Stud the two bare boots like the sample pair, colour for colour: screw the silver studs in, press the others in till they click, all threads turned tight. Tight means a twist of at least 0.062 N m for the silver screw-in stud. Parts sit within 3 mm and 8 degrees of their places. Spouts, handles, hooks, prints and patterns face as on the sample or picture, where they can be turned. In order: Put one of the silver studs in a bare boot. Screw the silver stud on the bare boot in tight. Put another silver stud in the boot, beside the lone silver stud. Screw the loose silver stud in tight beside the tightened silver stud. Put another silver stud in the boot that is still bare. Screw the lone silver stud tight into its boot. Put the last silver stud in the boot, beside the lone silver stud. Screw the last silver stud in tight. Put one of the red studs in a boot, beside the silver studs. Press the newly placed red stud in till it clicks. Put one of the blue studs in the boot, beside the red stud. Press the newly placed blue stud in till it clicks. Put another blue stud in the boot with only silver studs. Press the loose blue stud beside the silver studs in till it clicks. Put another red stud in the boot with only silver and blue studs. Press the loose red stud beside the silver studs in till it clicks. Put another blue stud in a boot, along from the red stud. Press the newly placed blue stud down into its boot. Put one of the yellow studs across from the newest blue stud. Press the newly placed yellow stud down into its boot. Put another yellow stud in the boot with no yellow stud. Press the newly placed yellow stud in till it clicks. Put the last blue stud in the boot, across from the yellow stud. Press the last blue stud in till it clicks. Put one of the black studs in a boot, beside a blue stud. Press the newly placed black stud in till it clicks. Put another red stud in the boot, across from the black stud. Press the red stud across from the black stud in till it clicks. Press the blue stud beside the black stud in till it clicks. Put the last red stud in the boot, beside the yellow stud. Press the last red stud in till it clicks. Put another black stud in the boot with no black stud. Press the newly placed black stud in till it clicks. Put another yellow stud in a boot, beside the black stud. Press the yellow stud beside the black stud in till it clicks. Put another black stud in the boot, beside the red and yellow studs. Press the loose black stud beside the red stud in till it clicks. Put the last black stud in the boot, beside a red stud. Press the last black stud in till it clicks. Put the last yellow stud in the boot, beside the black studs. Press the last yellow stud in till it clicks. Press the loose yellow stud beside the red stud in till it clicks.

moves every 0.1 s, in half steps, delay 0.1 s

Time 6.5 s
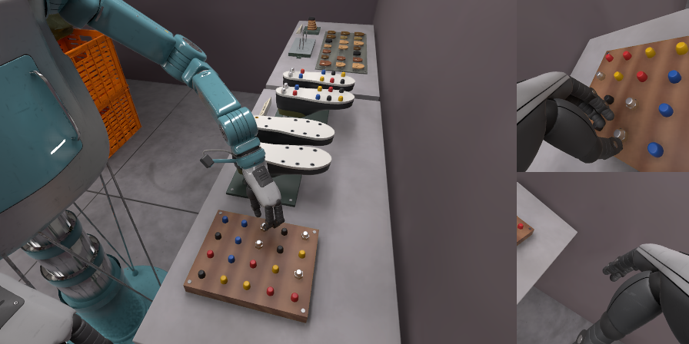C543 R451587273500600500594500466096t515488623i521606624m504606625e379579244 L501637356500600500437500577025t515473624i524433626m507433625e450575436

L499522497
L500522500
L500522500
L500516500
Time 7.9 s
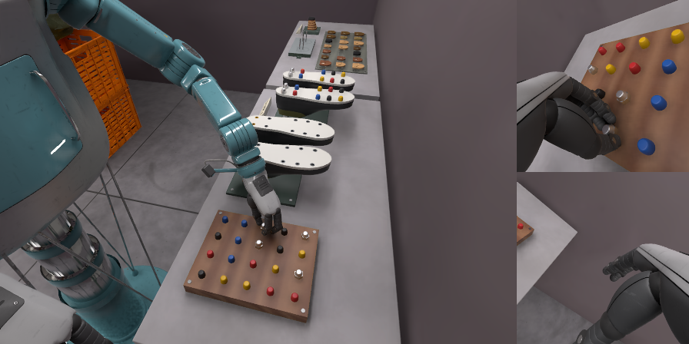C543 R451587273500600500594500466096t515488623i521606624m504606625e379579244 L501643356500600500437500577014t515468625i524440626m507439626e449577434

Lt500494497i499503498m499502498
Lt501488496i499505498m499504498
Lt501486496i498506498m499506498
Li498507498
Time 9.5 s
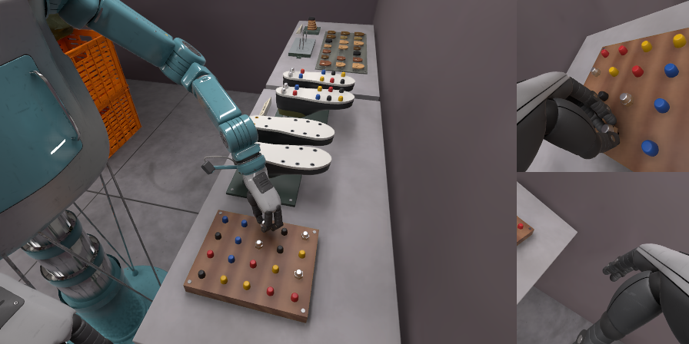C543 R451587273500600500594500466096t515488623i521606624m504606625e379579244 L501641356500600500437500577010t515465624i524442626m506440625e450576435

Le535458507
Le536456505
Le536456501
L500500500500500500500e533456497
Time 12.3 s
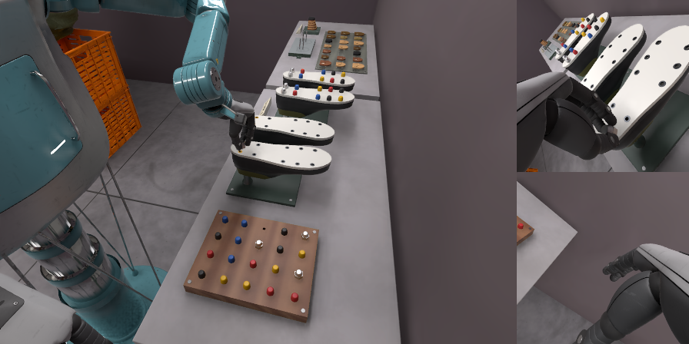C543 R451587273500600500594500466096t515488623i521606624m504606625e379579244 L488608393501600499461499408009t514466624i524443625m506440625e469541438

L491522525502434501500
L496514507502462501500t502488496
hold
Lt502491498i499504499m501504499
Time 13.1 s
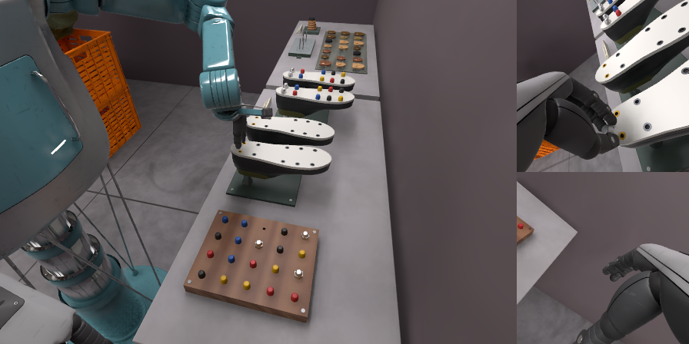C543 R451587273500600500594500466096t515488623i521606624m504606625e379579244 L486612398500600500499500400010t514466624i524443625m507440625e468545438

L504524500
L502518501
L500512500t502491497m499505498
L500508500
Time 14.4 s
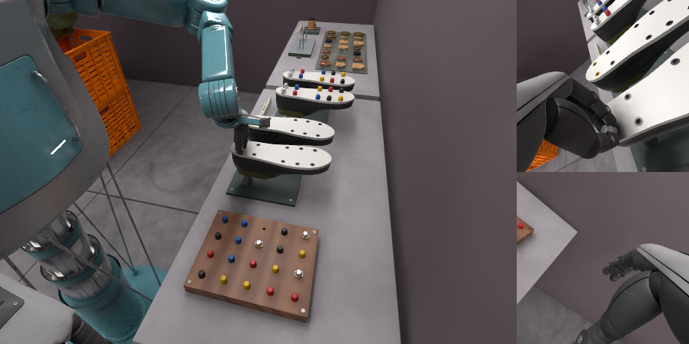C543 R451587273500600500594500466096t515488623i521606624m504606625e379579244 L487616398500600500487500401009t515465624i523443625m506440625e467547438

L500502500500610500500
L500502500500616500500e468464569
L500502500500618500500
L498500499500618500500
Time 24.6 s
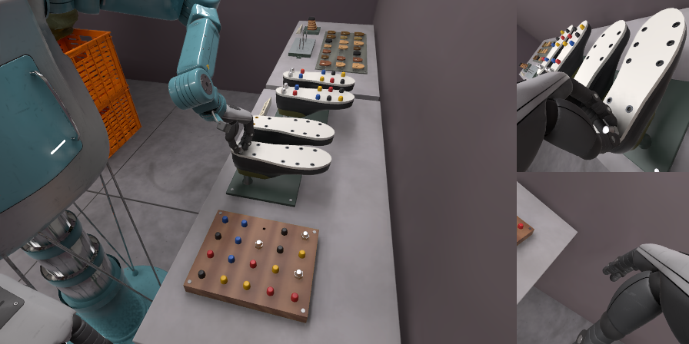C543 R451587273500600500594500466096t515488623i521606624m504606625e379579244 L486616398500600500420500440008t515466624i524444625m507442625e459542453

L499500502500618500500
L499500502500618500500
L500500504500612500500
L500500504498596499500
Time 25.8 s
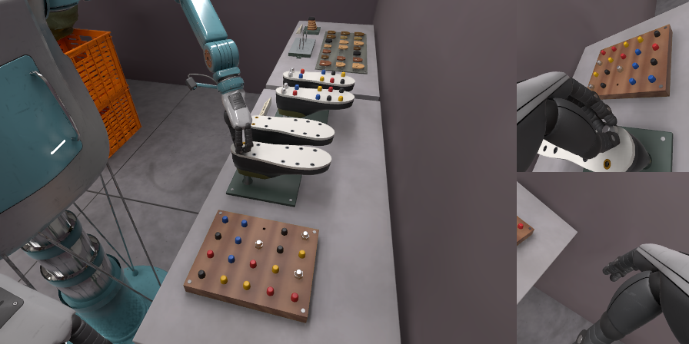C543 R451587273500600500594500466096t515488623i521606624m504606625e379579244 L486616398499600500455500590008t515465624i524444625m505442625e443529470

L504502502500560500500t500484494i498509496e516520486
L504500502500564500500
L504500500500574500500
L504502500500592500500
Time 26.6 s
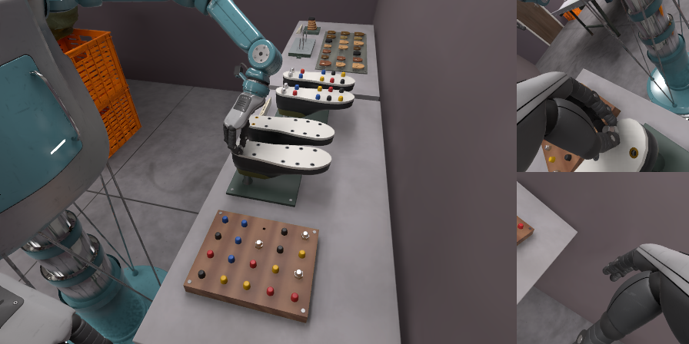C543 R451587273500600500594500466096t515488623i521606624m504606625e379579244 L486616399501600500563500577008t516465624i524444625m505442625e458535457

L502500496502618501500t499484494
L502500496503618499500
L502502496503618499500e534498432
L500500496502620501500e529484438
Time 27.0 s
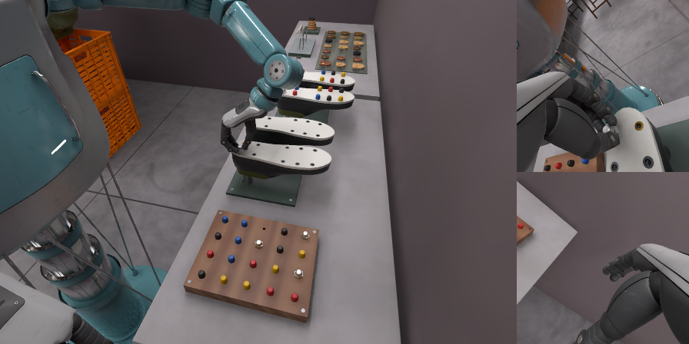C543 R451587273500600500594500466096t515488623i521606624m504606625e380579244 L486616399500600499600500503008t515465624i524444625m505442625e468537441

L500500496502614501500
L500500496502604501500e513486466
L499500497501582498500
L497500496501544498500
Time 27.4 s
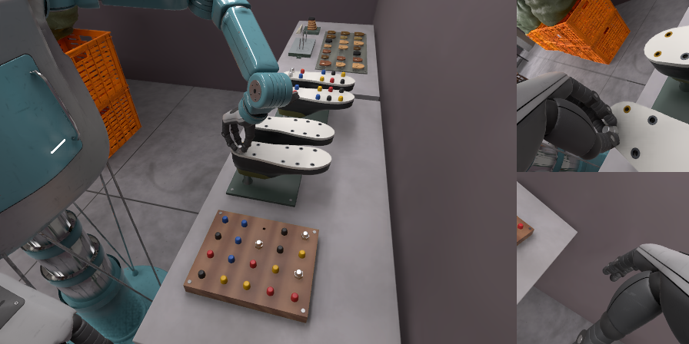C543 R451587273500600500594500466096t515488623i521606624m504606625e379579244 L487616399500600500566500425007t515465624i524444625m505442625e473534431

hold
L499500497502502501500
hold
hold
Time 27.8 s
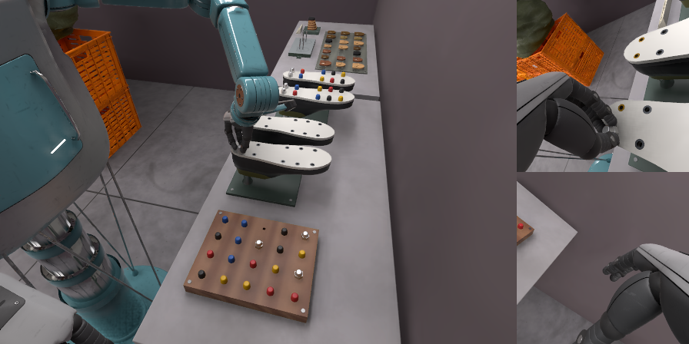C543 R451587273500600500594500466096t515488623i521606624m504606625e379579244 L487616399500600500557500418007t515465624i524444625m505442625e473534431

Lt499486495i498507497m500509496
Lt499494498i499503499m500504498
Lt500501500i500499500m500499500
Lt500501500
Lt500501500i500498500m500498500
Lt500502500i500498500m500498500
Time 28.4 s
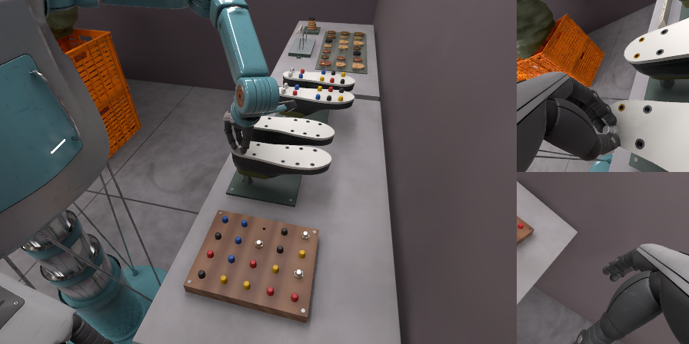C543 R451587273500600500594500466096t515488623i521606624m504606625e379579244 L487616398500600500557500418011t515467624i524442625m505440626e473534430

Lt500502500i500498500m500497500
Lt499502500i500498500m500498500
L500500500500498500500t500501500
L500498500500472500500t500499500
L500496500500436500500t500499500i500498500m500499500
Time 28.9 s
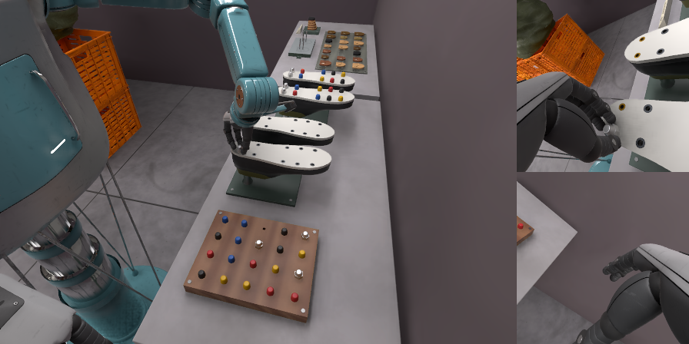C543 R451587273500600500594500466096t515488623i521606624m504606625e379579244 L486616398500600500557500418016t515470624i524440625m505437625e473534430

L501496503500408500500t500501500i500498500e492506523
L501498503500392500500i500498501m501499500
L500498500500386500500
L500500500500384500500i500499500e472502557
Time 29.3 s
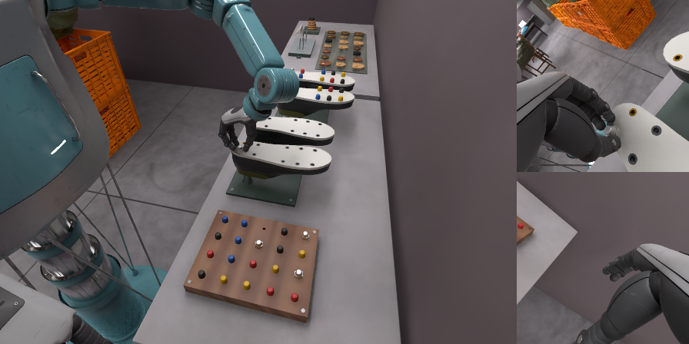C543 R451587273500600500594500466096t515488623i521606624m504606625e379579244 L486616398500600500593500464018t515470624i524437625m506436626e472535435

L499500502500384500500
L499500502500384500500
L499500502498384499500e448492581
L500500500498384499500
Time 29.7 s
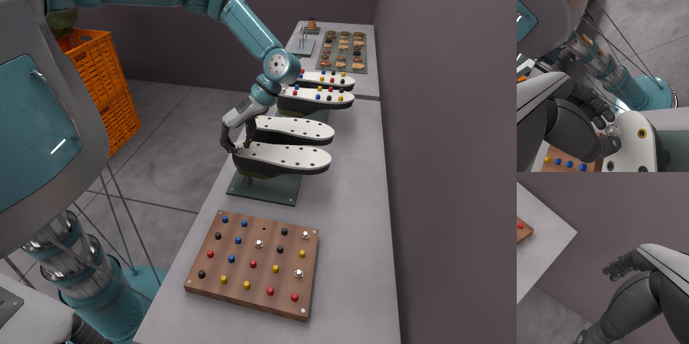C543 R451587273500600500594500466096t515488623i521606624m504606625e379579244 L486616398500600501583500556019t515470624i524437625m506436626e461535452

L500500500500384500500
L499500502500384500500
L497500501498400499500
L496500500498420499500
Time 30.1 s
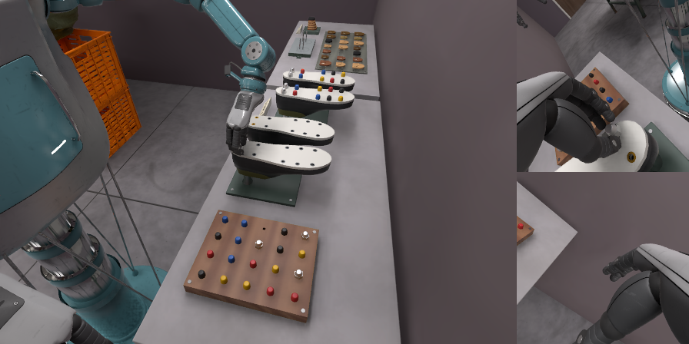C543 R451587273500600500594500466096t515488623i521606624m504606625e379579244 L487616399499600501514499599019t515470624i524436625m506436626e448533466

L498500499501434498500
L499500497501438498500
L498500499498442499500
L498498499497446501500
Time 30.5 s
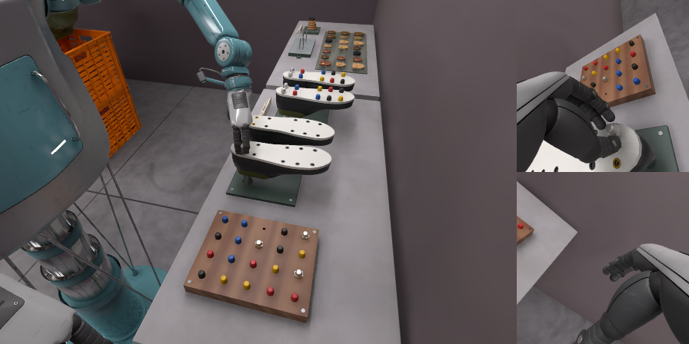C543 R451587273500600500594500466096t515488623i521606624m504606625e379579244 L486616399500600501466499594019t515470624i524436625m506436626e442531471

L498500499499448502500
L498500499500448500500
L500500500500442500500
L502500501500434500500
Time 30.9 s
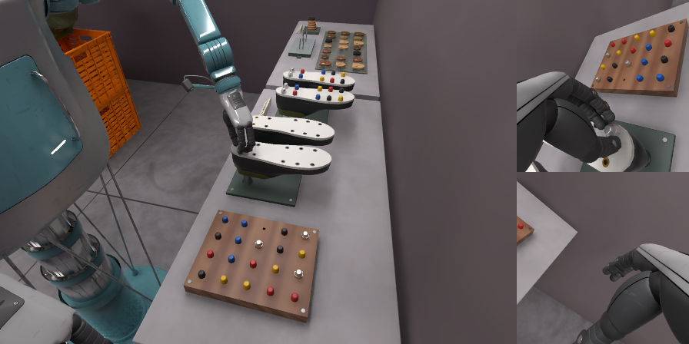C543 R451587273500600500594500466096t515488623i521606624m504606625e379579244 L486616399499600500438499578019t515470624i524436625m506436626e440531472

L503500499499430497500
L504498497499424497500e527516478
L502498496500406500500
L503498499500390500500
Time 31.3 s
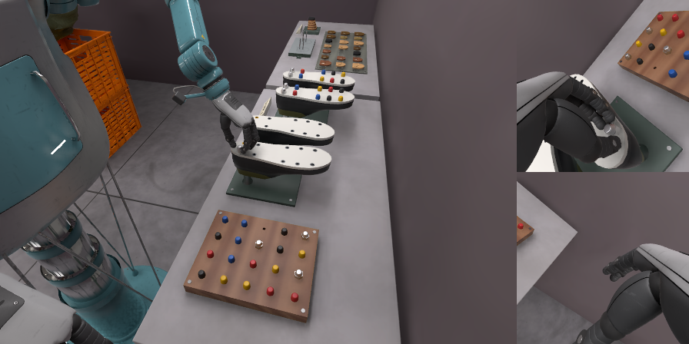C543 R451587273500600500594500466096t515488623i521606624m504606625e379579244 L486616399500600500408500539019t515470624i524436625m506436626e443534470

L500502500500382500500
L500502500500382500500e569546417
L500502500502382501500
L500500500502382501500
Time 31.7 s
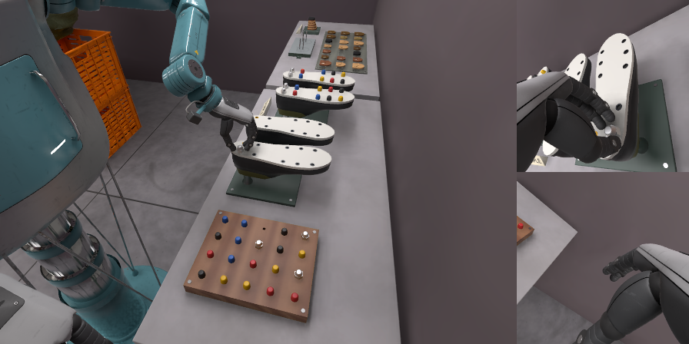C543 R451587273500600500594500466096t515488623i521606624m504606625e379579244 L486616398500600499409499459019t515470624i524436625m506436626e456542457

L498502499502382501500
L498502499502386501500e528532435
L498504499501398503500e524514447
L503506499501422503500e518500466
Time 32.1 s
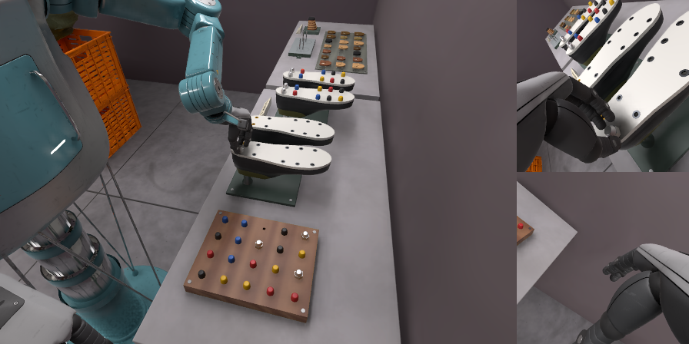C543 R451587273500600500594500466096t515488623i521606624m504606625e379579244 L486616398500600500470500405019t515470624i524436625m506436626e463551442

L502504501500458500500
L500502500500486500500
hold
L500500500
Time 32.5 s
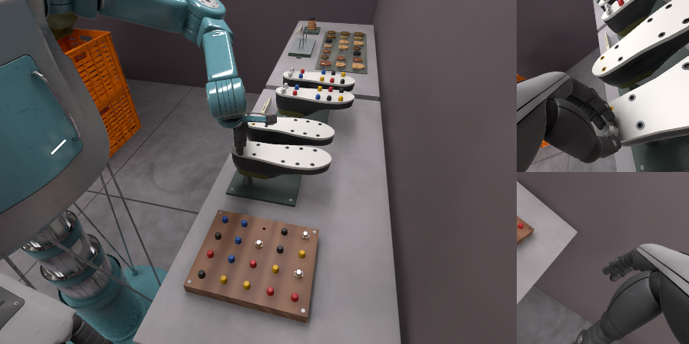C543 R451587273500600500594500466096t515488623i521606624m504606625e379579244 L486616398500600500506500400019t515470624i524436625m506436626e466551437

Li500501500m500502500
Lt500496501i500504501m500505500
Li500504501m500505500
Lt500496500i500506500m500506500
Lt500499499i500508499m500501499
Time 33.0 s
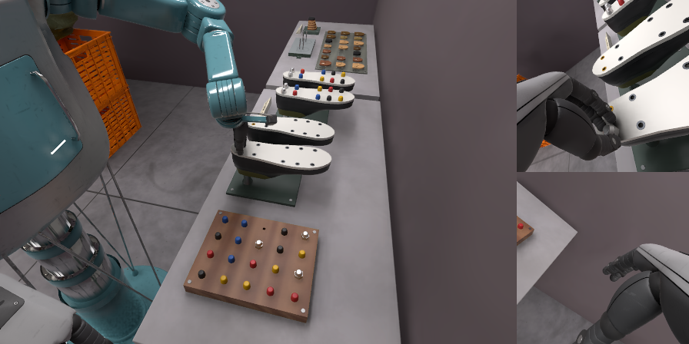C543 R451587273500600500594500466096t515488623i521606624m504606625e379579244 L486616398500600500506500400014t515468625i524439626m506439626e466551438

Lt500497499i499503499m500502499
Lt501489497i498505498m500505497
Lt502484495i498506497m499508496
L500500500500502500500m499508497
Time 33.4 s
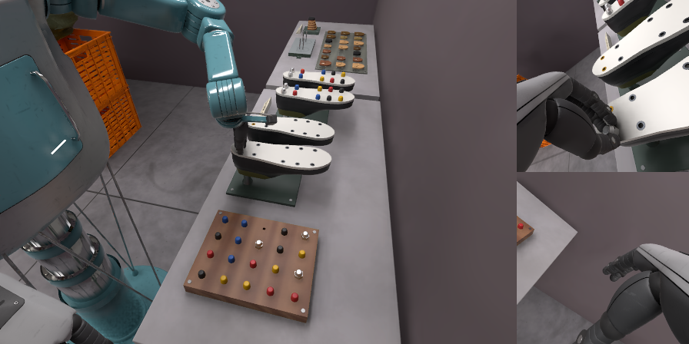C543 R451587273500600500594500466096t515488623i521606624m504606625e379579244 L487616398500600500506500400010t515467624i524442626m507441625e466551438

L498500499500528500500t502486496i499507497
L498498499501564498500
L497498501501592498500t501486496i498508498
L499500502500608500500t501484494i498508497m500509496e484466551
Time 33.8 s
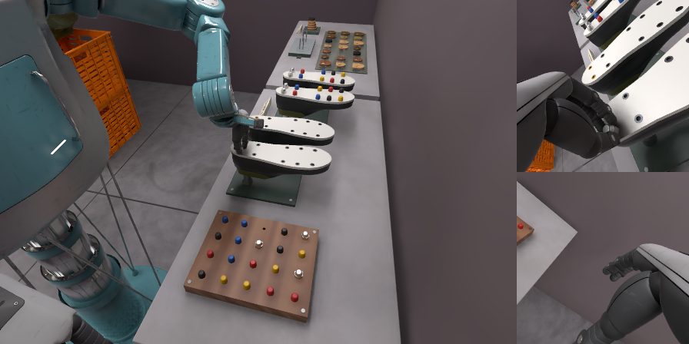C543 R451587273500600500594500466096t515488623i521606624m504606625e379579244 L486616398500600500476500403008t516465624i525443625m506441626e465550439

L499500502500614500500t501482494i498509497
L499500502500616500500t501481493i498510496m500510495
L499500502500616500500
L500500500500618500500e438452582
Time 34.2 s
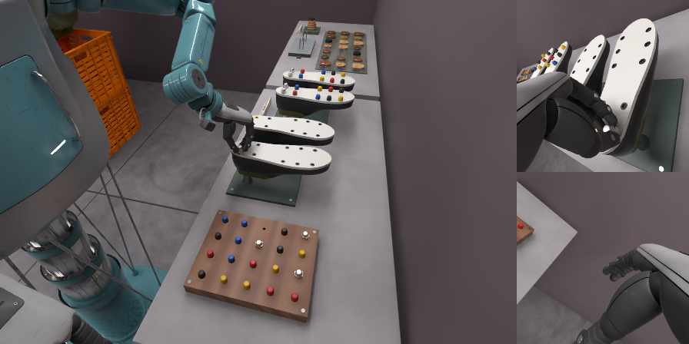C543 R451587273500600500594500466096t515488623i521606624m504606625e379579244 L486616398500600500412500452008t516465624i525443625m506441625e460543452

L500500500500618500500
L499500502499616502500
L501500503500602500500
L499500502500584500500
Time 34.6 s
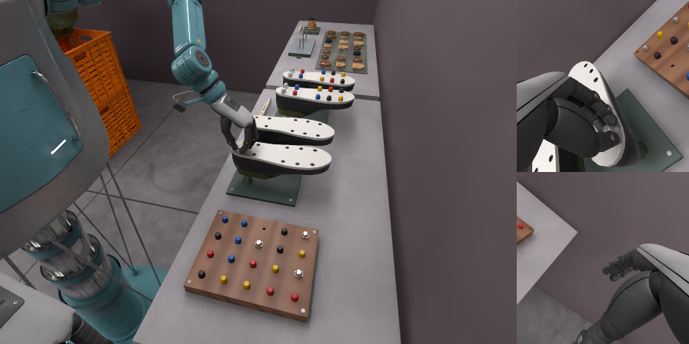C543 R451587273500600500594500466096t515488623i521606624m504606625e379579244 L486616398500600500406499533007t516465624i525443625m506441625e446534467

L499502502499574502500
L500502500499566502500
L500500500498556499500e505486498
L500500500500550500500
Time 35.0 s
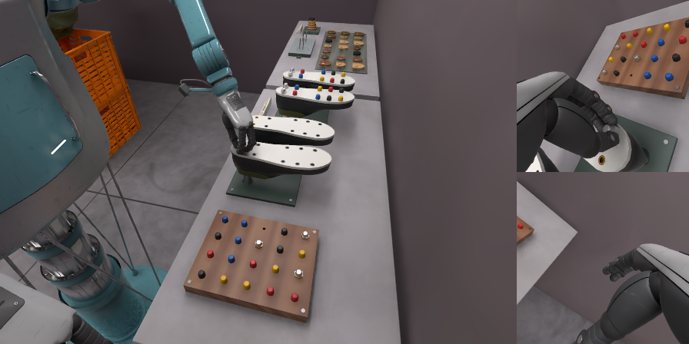C543 R451587273500600500594500466096t515488623i521606624m504606625e379579244 L486616398499600500435499576007t515465624i525444625m506441625e441531471

L502500501500548500500
L502500501500550500500
L502500501501554498500e516508488
L502500501501560498500e516518486
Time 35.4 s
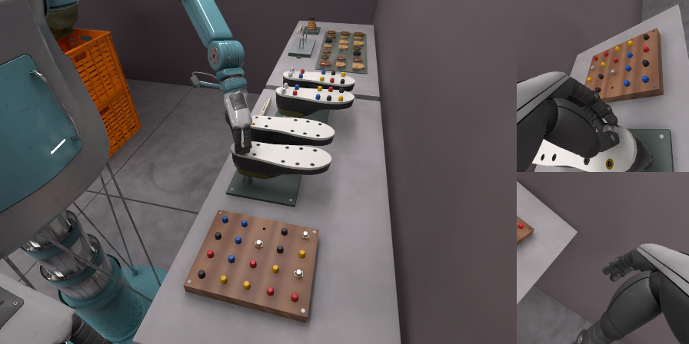C543 R451587273500600500594500466096t515488623i521606624m504606625e379579244 L486616399500600501470499595007t515465624i525444625m506441625e444529469

L502500501500562500500
L500500500499568502500
L500500500500586500500
L501500498500606500500
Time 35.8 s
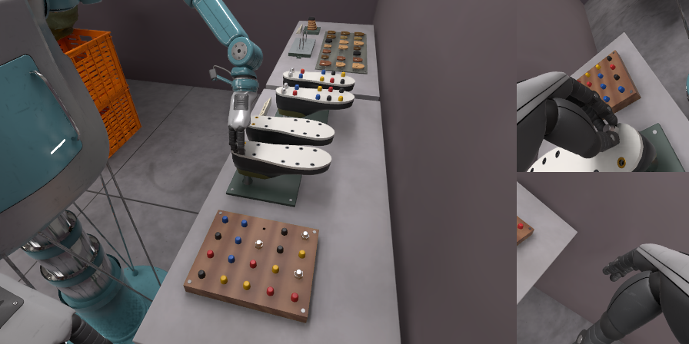C543 R451587273500600500594500466096t515488623i521606624m504606625e379579244 L486616399500600500521500598007t515464624i525444625m506441625e451532464

L501500498500616500500
L501500498500618500500
L501500498500618500500t500482494i497509497
L499500497500618500500
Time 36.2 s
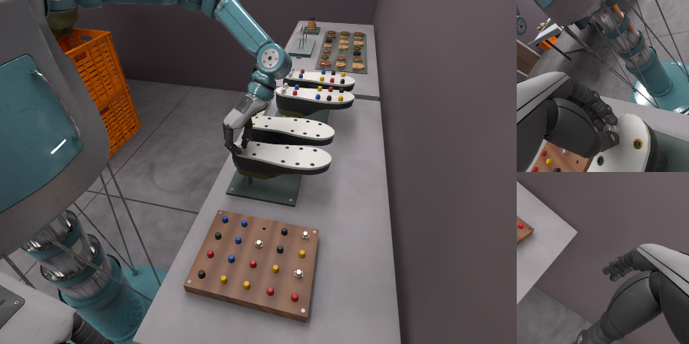C543 R451587273500600500594500466096t515488623i521606624m504606625e379579244 L486616399500600500581500558007t515465624i525444625m506441625e461536453

L499500497501618498500e545502424
L499502497501618498500
L499502497503618499500e527488442
L498500499503616499500e523482449
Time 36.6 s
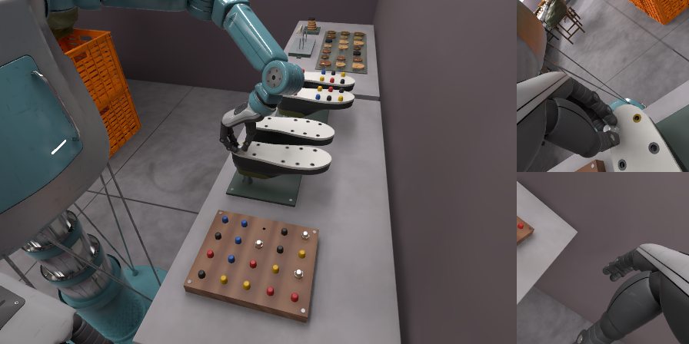C543 R451587273500600500594500466096t515488623i521606624m504606625e380579244 L486616398500600499597500478008t515465624i524443626m506442625e470537439

L498500499501608498500
L498502499500590500500
L498502499500554500500
L498502499500522500500
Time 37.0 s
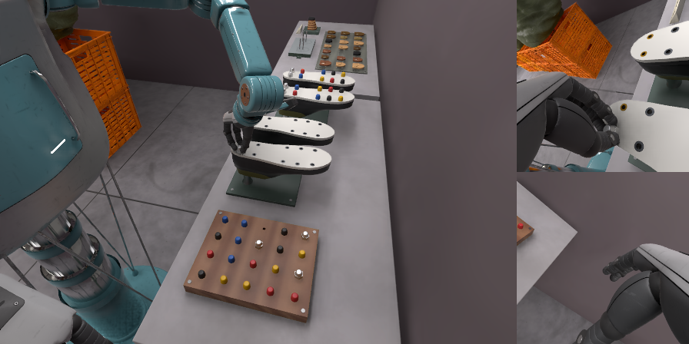C543 R451587273500600500594500466096t515488623i521606624m504606625e379579244 L486616398500600500560500420007t515465624i524443626m506442625e473534431

hold
hold
L498500499501500498500t500486495i498507497m500508496
Lt500495499i499502499m500503499
Lt500501500i500499500m500499500
